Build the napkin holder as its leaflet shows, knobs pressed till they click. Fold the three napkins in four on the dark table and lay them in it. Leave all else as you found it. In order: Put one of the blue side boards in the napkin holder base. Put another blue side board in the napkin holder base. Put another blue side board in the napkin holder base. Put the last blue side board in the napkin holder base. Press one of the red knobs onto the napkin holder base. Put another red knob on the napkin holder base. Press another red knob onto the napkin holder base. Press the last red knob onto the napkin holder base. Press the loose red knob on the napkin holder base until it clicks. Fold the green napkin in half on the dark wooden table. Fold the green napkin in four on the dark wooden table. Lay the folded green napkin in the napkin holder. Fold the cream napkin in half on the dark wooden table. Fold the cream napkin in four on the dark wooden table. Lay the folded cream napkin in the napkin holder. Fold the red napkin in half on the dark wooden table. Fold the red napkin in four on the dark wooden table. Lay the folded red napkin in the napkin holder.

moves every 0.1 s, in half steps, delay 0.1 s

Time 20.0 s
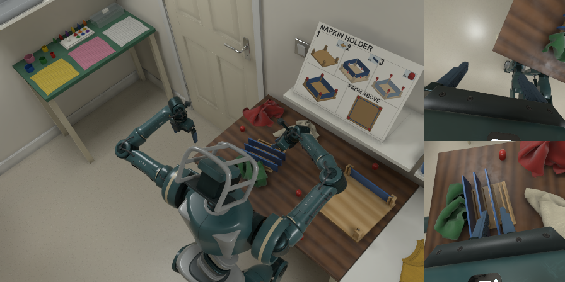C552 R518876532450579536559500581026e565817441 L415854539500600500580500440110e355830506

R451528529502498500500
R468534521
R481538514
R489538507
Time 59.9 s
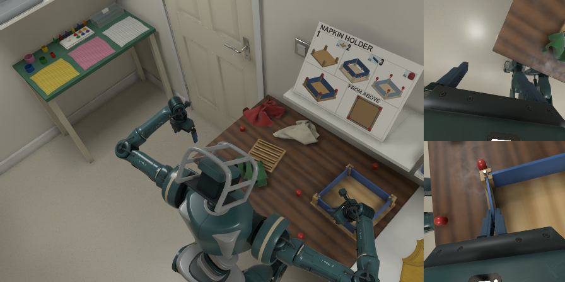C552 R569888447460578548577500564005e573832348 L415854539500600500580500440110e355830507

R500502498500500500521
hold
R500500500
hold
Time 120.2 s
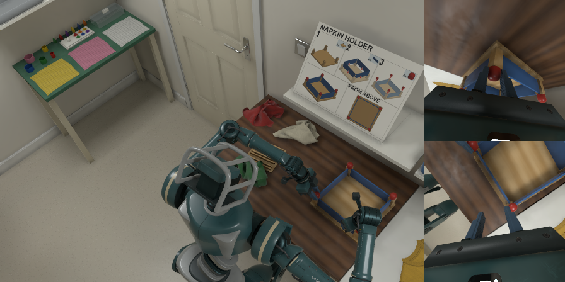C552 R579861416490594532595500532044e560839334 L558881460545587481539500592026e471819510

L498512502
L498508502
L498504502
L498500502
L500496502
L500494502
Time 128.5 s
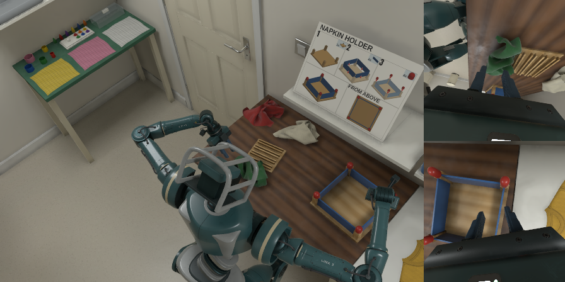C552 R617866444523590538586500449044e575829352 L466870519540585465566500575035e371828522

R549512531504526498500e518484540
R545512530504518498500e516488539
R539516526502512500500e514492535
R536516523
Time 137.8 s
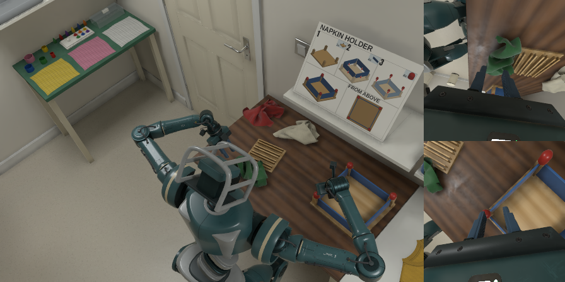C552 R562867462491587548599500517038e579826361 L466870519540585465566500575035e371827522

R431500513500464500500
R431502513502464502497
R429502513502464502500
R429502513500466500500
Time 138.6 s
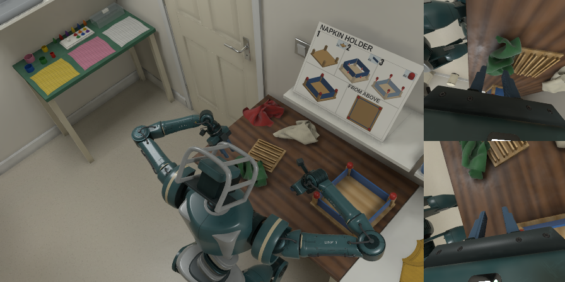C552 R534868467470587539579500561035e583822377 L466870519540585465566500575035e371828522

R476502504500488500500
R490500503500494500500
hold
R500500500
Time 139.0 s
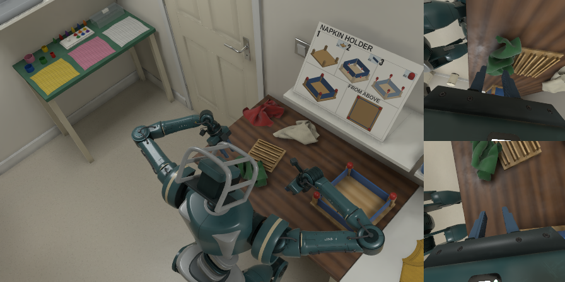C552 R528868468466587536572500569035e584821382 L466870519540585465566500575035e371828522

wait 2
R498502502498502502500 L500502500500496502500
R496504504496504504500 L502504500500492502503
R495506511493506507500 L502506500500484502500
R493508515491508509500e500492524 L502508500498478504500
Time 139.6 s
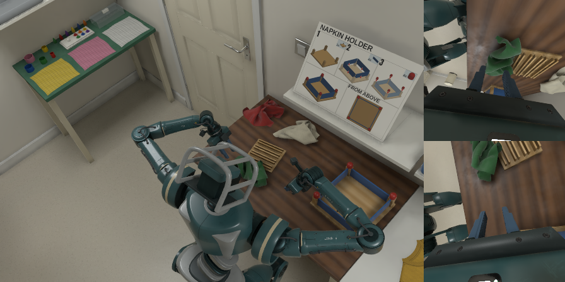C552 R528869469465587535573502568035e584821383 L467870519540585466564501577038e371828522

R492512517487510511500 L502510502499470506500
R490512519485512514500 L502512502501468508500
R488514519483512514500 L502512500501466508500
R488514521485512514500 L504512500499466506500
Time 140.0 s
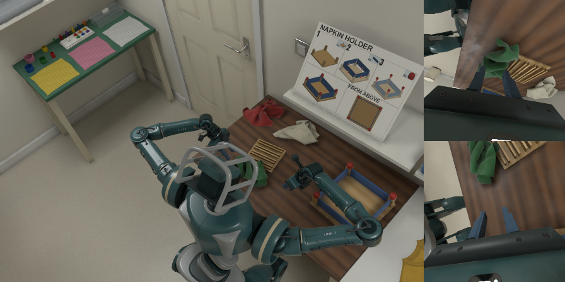C552 R526871473459587529578516561035e584820389 L467873519542587475544504590038e370828521

R490514521485512514500 L502512500499466506500
R490514521485512514500 L502512500499464508503
R490514521485512514500 L502512500501464508500
R490512521485512516500 L502512502501466508500
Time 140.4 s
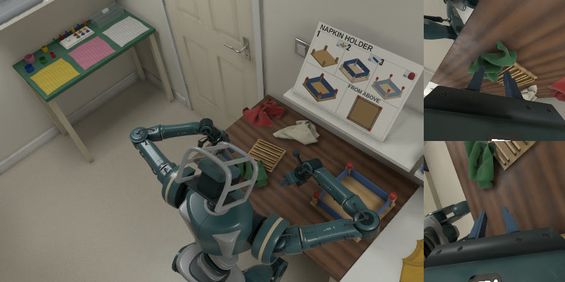C552 R524874477453585523580531551035e584822397 L468875519543589486519506598041e369828520

R488512521485512516500 L502512502499466506500e508490503
R488512521485512514500 L502514500499466506500
R490514521485512514500 L500512500501466508500
R490514521485512514500 L498514500499466508503
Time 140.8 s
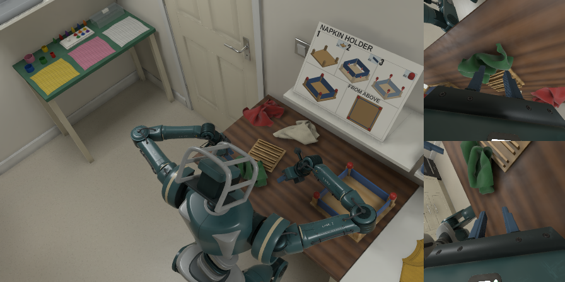C552 R521877482446582517580545539035e584824403 L468878519540591496493507600041e371827521

R488512521485512514500 L500512500499466508500
R488512521485512514500 L500512500499466508500
R490512521485514514500 L500512500501464508500
R490512521483514514497 L500514500501464506500
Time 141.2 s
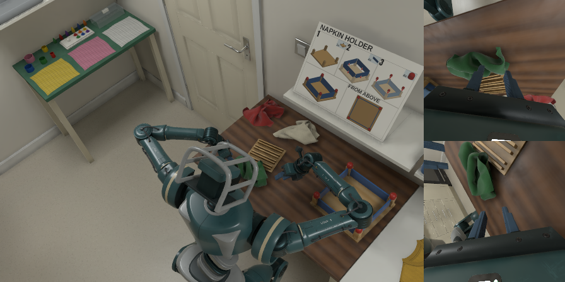C552 R519880486439578513578557526035e582827409 L468881520534594506468506594044e374826524

R490512523485512514500 L500514498499466506500
R488512523485512514500 L500512498499466508500
R490512521485512514500 L498512500499466508500
R490512521485512516500e492512523 L498512500499466508503
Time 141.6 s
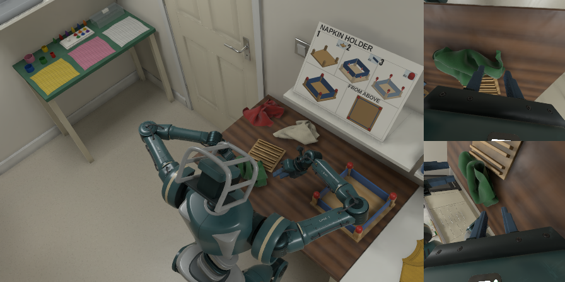C552 R516882491432573511573567512032e581830415 L468884519527595513444504583044e379826526

R488512521485512514500 L500512498501466506500
R488514521485512512500 L500514498501468506500
R488518517487510511500 L498516498499472506500e525494512
R487520515491508509500 L498520500499478506500
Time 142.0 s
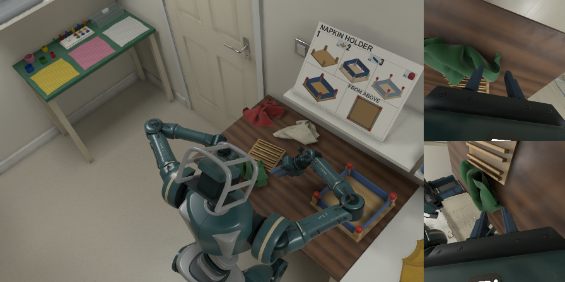C552 R514885496426567509567574498032e579833420 L468887519518597518426501567047e385826529

R485524510495506507500 L500522500500486504500
R485528508 L500526498500494502500
R482524504 L500524498500498500500
R480518502 L500524500
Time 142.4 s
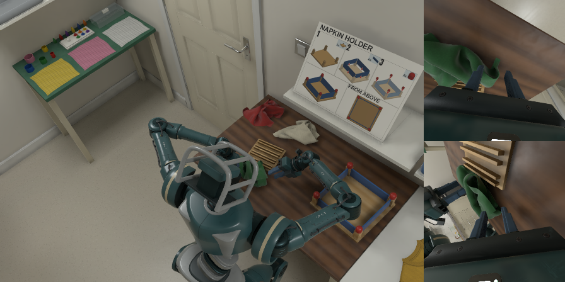C552 R511890498424564509564577493032e577837423 L468892519514597520420500560047e389826531

R480514502 L500522500
R478508502 L498522500
R478504502 L500520500
R478502502 L500518500
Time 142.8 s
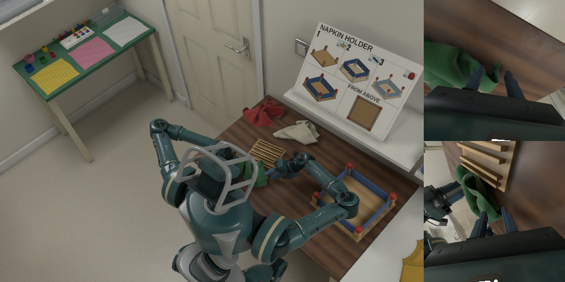C552 R506893498424564509564577493032e576838425 L468897519514597520420500560047e390829531

R482502504 L500514500
R486500503 L500512500
R492500501 L500508500
R496500500 L500504500
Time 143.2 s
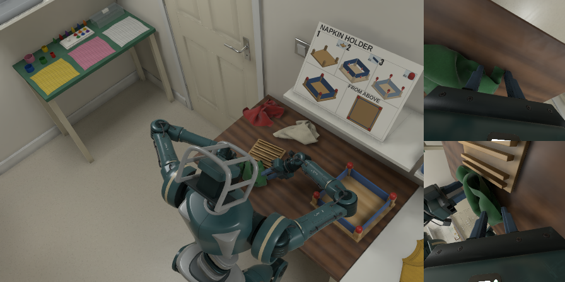C552 R502893499424564509564577493032e575839427 L468900519514597520420500560047e390830531

R498500500
hold
hold
R500500500500500500495 L500502500500500500492
hold
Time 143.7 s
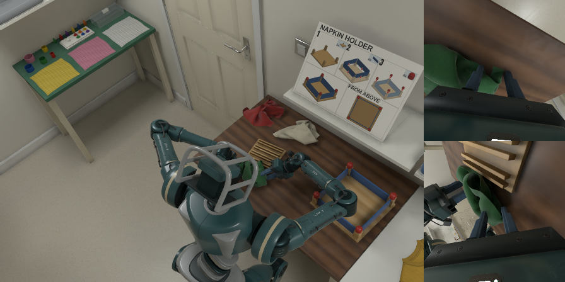C552 R502893499424564509564577493032e575839427 L468900519514597520420500560047e390831531

hold
hold
hold
hold
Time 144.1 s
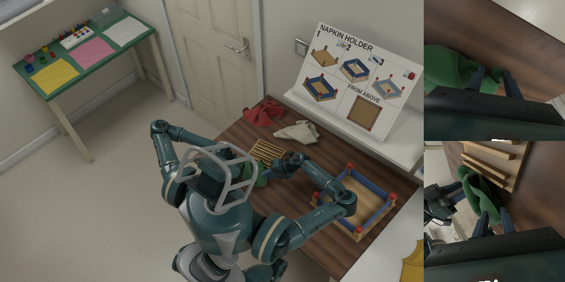C552 R502893499424564509564577493027e575839427 L468900519515597519420500560039e390831531

R500500500500500500495 L500502500500500502492
hold
hold
hold
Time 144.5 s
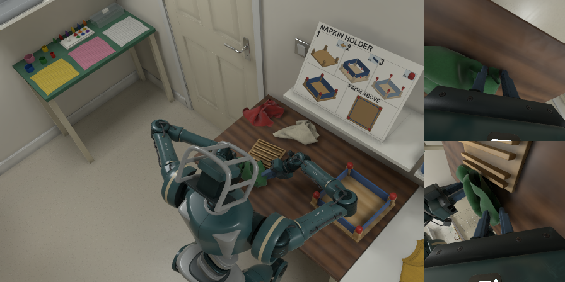C552 R502893499424564509564577493022e575839427 L468900519514597519420500560031e390831531

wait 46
R500500500500500500494 L498502500500500500492
hold
hold
hold
R500500500500500500495 L500502502500500500492
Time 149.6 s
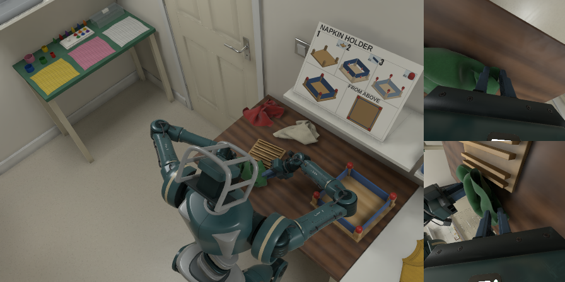C552 R502893499424564509564577493016e575839427 L468900519514597519420500560023e390831531

hold
hold
hold
R500500502500500500497 L500500500502500500494
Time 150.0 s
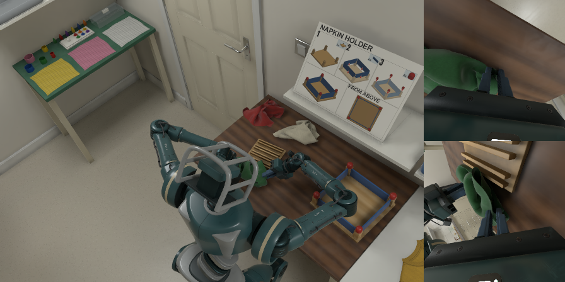C552 R502893499424564509564577493011e575839427 L468900519515597519420500560015e390831531

hold
R500500500
hold
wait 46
R500500500500500500495 L500502500500500502495
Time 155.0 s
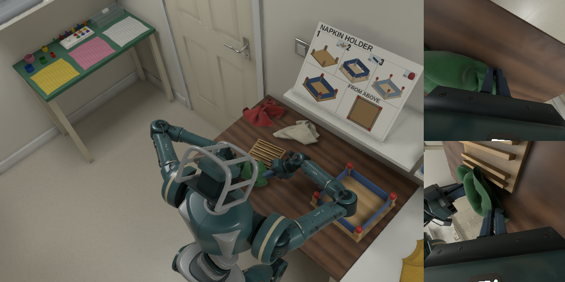C552 R502893499424564509564577493005e575839427 L468900519515597520420500560008e390831531

hold
hold
hold
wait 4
R500494500 L498496502
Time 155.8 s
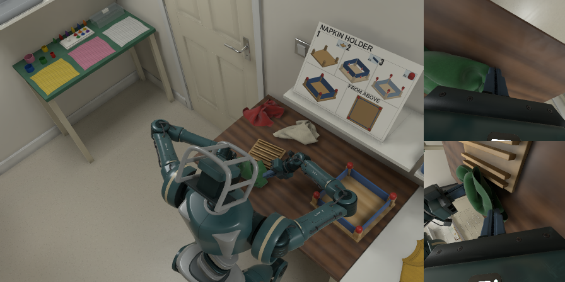C552 R502893499424564509564577493002e575839427 L468900519514597520420499560003e390831531

R502488500 L498490502
R504478498 L500478500
R504470496 L502470500
R504460496 L500462502e496476496
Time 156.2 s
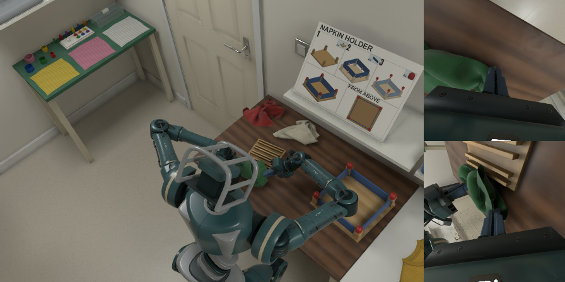C552 R503890498424564509564577493002e575837427 L467896519514597520420499560003e390830531

R506456497e505476493 L500456502
R507454493498502500500 L500454500500504500500
R505452489498506500500 L502454500500508498500
R505458485498510498500 L502456498500516498500
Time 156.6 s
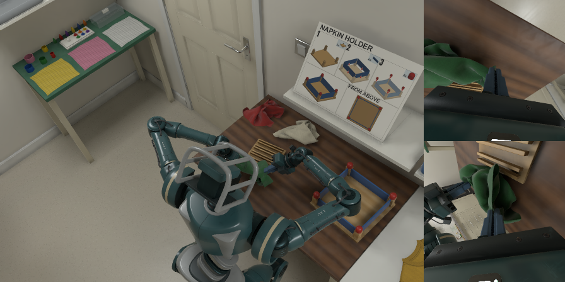C552 R504881497424564510564576492002e577832425 L468888519515597520421499561003e389824531

R506456481500514498500 L502452496500522498500
R508456477498518496500 L501454494502528498500
R507456473498520496500 L503454494502534496500
R505456473498522496500 L503454494502536496500
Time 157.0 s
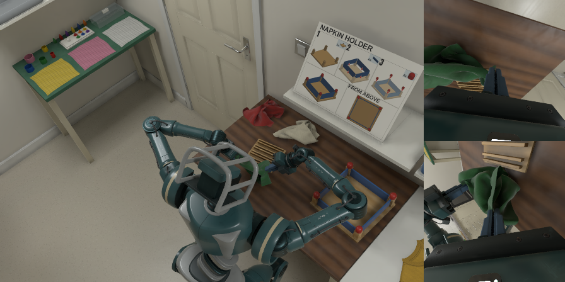C552 R505871493427566518564575483002e580825418 L468877518520596517433501574003e385822529

R507456473498522496500 L503454494502536496500
R507456473498522496500 L501454494502534498500
R507456473497522494500 L502454496502534496500
R507456471497522494500 L503454494502534496500
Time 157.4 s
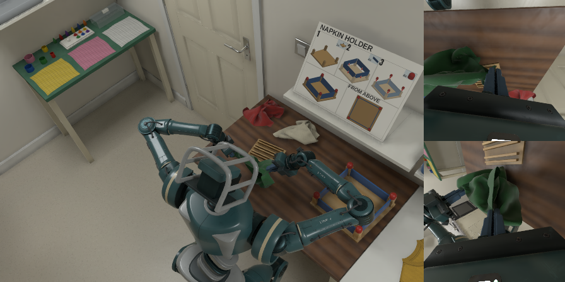C552 R507863488432569527563573473002e582816408 L468868517526596513452501588003e381820527

R509456471498522496500 L503454494500534496500
R509458471496522496500 L503454492502536498500
R507458473495520494500 L501454494502536498500
R507458473497518494500e488460459 L501458494502532498500
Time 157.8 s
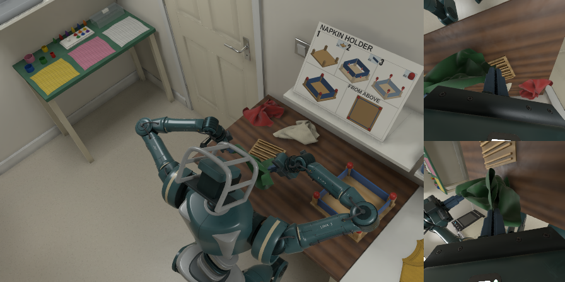C552 R509852481442572538560570460002e581808397 L469857515532595505480501598003e379818525

R508462475498518496500 L502462496502528496500
R506472479498514496500 L500470496502522498500
R507482485498510496500 L498480500502516500500
R505490491 L498490502
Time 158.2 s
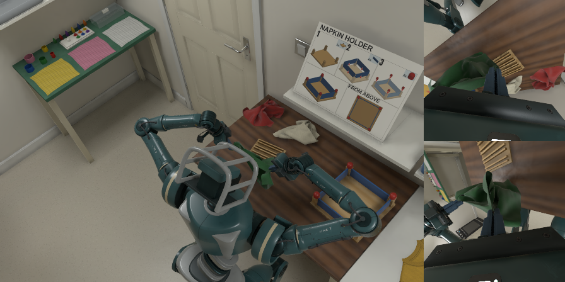C552 R510846477448574543556568453002e579801389 L469850513534594500499501600003e378817525

R502494496498502500500 L500496500500502500500
hold
hold
hold
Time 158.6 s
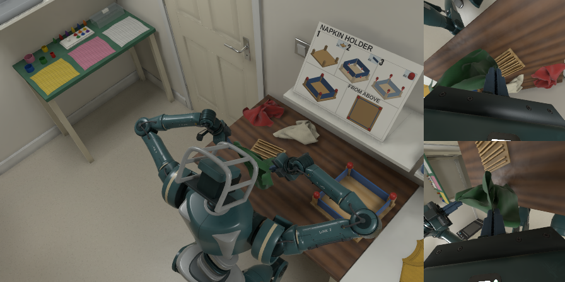C552 R510844475450575544556567450002e579800388 L469848513534594499502500600002e379817525

hold
hold
hold
hold
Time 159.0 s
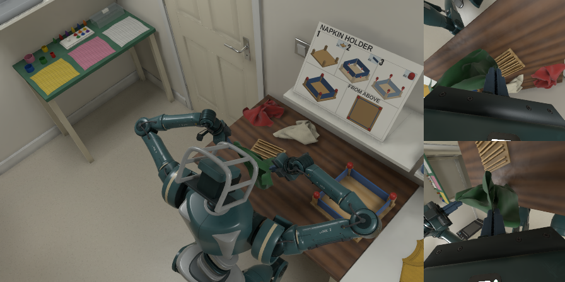C552 R510844475450575544556567450002e579800388 L469849513534594499502500600002e379817525

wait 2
R498502502502498500500 L502494498500502500500
R496506502504496500500 L506486495500504500500
R494510505508494497500 L513472491500506498500
R491512507512492497500 L517462484500506498500
R487516509516488496500 L520454480500508498500e524468504
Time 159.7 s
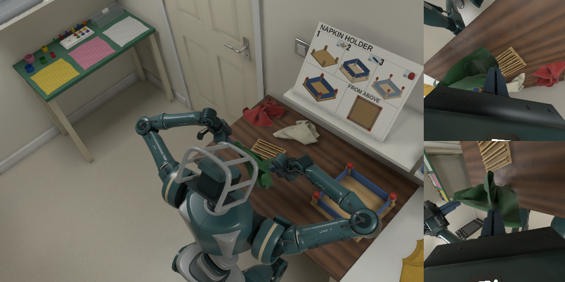C552 R509845476449574545558568454002e579801388 L470845512535594498505500600002e380816525

R487518511518486496500 L524446480500510496500e526468503
R487520511520486496500 L526444477500510496500e531470505
R485520512520486496500 L526444477500510496500
R483520512518486496500 L526442477500512496500
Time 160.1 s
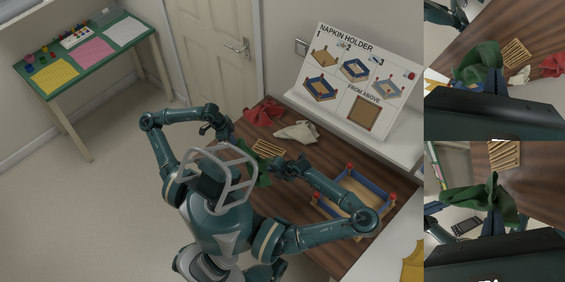C552 R507849478447569549563571469002e580804391 L475834508537593495511500599002e386809526

R485520512518486496500 L526442477500512496500
R487520511518486496500 L524444478500510496500
R487520511518488496500 L524446478500510496500
R485518512518488496500 L524446478500510496500
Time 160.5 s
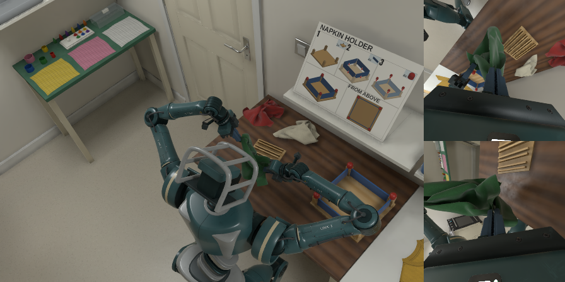C552 R503853481443564552568572485002e581807394 L480822503538592492519500598002e394803527

R485518510518486496500 L524448480500510496500
R489514507516488496500 L520456482500508498500e525472493
R490512505512492497500 L515466486500506498500e517478492
R494508503506496499500 L509480493500504498500
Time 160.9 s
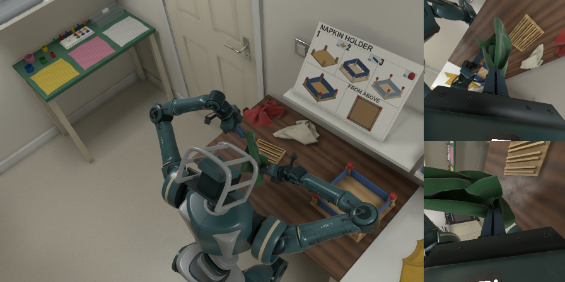C552 R500857483440559554570572499002e582810397 L485812499540591489526500597002e401797526

R498506502502498500500 L504488498
hold
L500496500
hold
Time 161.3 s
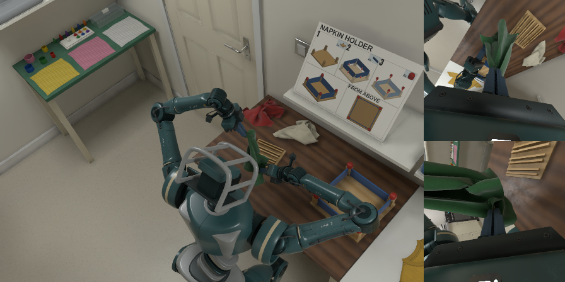C552 R499858484438557555570571505002e582811398 L486809497540591488528500596002e402795525

hold
hold
R500502498500500498533
hold
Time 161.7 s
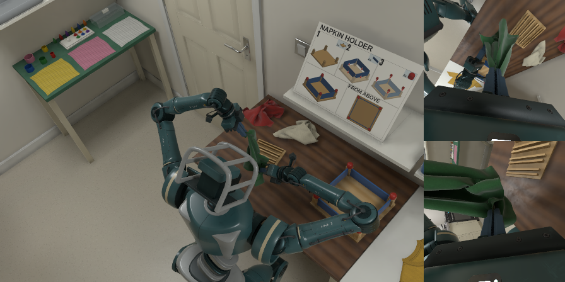C552 R499858484438557555570571505002e582811398 L486809497540591488528500596002e403795525

hold
hold
hold
R500500502
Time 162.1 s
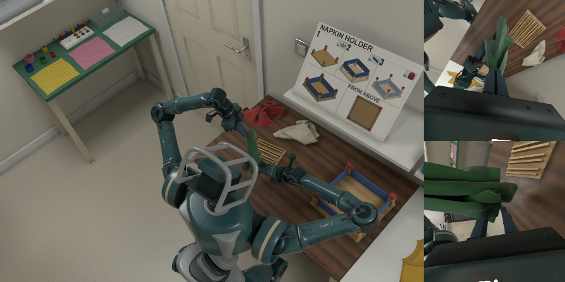C552 R499858483439557555570571505035e582811398 L486808497540591488528500596002e402795525

hold
hold
hold
hold
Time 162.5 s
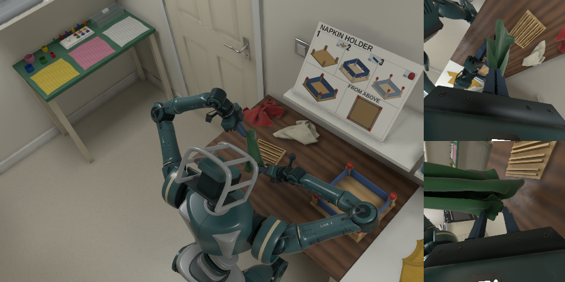C552 R499858484439557555570571505035e582811398 L486808497540591488528500596002e402795525

R502502498502498498500
R505504493506494495503
R509506491511492491500
R515506488517490488500
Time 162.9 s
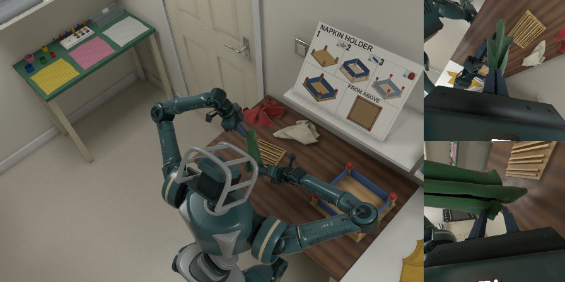C552 R500858483439557555571570506035e582811397 L486808497540591488528500596002e402795525

R517508486521486486500
R518512482522484484500
R520512482524482482500
R520510482526482479503
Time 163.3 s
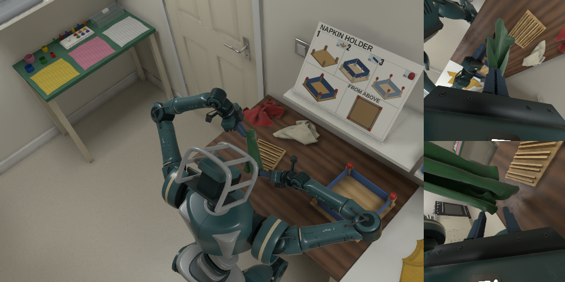C552 R503860480439555557577560524038e584816391 L486808497540591488528500596002e402795525

R520512482524482482500
R520512480524482482504
R520512482524482482500
R520512482524482482500
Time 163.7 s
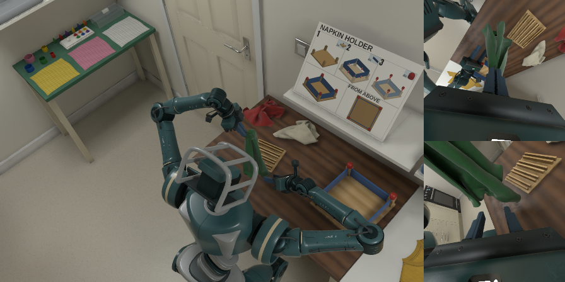C552 R507862477439553559579545542043e584823382 L486808497540591488528500596002e402795525

R520512482524484482500
R518512480524484482500
R518510480524482482500
R518510482524482482503
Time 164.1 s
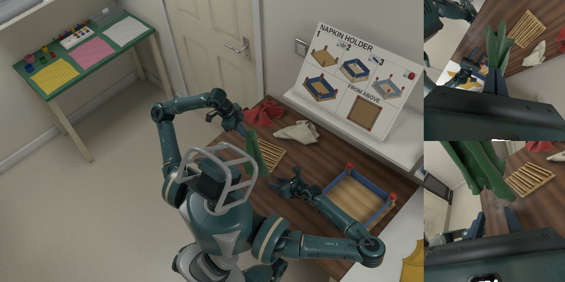C552 R512865472438550561577522560043e583828374 L486808497540591488528500596002e402795525

R517510486521486486500
R513508489515488488500
R507504493509492491500
R504502496506496495500
